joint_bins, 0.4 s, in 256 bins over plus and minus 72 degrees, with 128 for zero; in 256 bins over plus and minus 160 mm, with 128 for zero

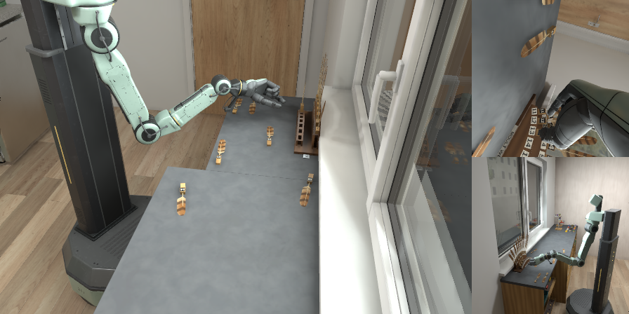R joints -56 10 110 -7 -46 -71, 497 512 846, 92 20 -34, -20 98 1, 17, tips 19 31 148, 20 81 150, 8 53 85, -13 49 78. Torso joints 484. Base. Camera 1212 -868 1643, -46 68 -57, 83 56 1

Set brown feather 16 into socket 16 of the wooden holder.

112 130 131 90 107 184 35 128 128 128 128 128 128 128 127 129 128 127 129 128 128 128 128
